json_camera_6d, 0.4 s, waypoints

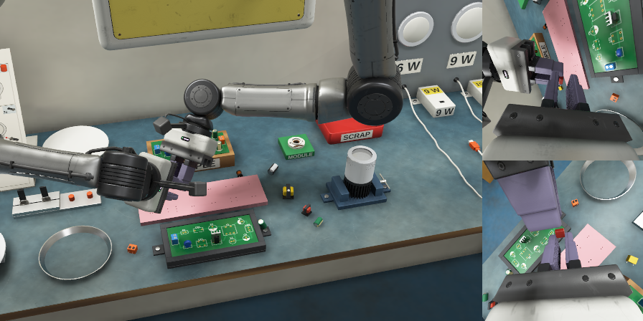R -127 44 1174, -32 95 -4, -89 -29 35, 12. L -135 50 1120, 32 14 94, -32 95 -3, 17. Base. Camera 1703, 0 -77 -64
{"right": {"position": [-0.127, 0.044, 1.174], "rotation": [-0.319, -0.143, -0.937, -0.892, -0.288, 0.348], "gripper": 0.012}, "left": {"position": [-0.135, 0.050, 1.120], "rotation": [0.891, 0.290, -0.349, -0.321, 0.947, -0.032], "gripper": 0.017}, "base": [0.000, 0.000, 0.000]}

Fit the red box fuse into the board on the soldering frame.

{"right": {"position": [-0.127, 0.044, 1.174], "rotation": [-0.318, -0.140, -0.938, -0.893, -0.288, 0.346], "gripper": 0.000}, "left": {"position": [-0.129, 0.052, 1.138], "rotation": [0.891, 0.293, -0.347, -0.327, 0.944, -0.042], "gripper": 0.017}, "base": [0.000, 0.000, 0.000]}
